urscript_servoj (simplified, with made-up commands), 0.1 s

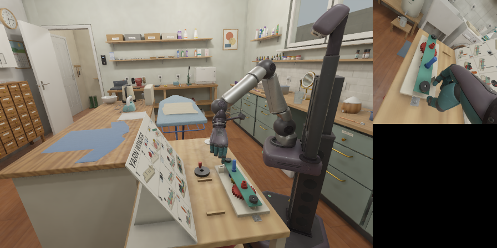R joints -21 23 34 96 26 46 -73, 308 422 56, -1 0 -100, -31 95 0, 16, tips 15 25 125, 15 68 125, 7 44 74, -10 41 66, -22 39 60. Torso joints 498. Base. Camera 131 1104 469, 43 -84 -33, -90 -44 -4
servoj([-0.3614, 0.4083, 0.5860, 1.6814, 0.4479, 0.8080, -1.2782])
rq_move(212)
set_thumb([0.015, 0.025, 0.125])
set_index([0.015, 0.068, 0.125])
set_middle([0.007, 0.044, 0.074])
set_ring([-0.010, 0.041, 0.066])
set_little([-0.022, 0.039, 0.060])
set_torso([0.498])
set_base([0.000, 0.000, 0.0000])

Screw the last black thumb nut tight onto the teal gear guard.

servoj([-0.3441, 0.3738, 0.6175, 1.7289, 0.4699, 0.8202, -1.3191])
rq_move(213)
set_index([0.015, 0.068, 0.126])
set_ring([-0.010, 0.041, 0.065])
set_little([-0.021, 0.039, 0.060])
set_base([0.000, 0.000, 0.0002])
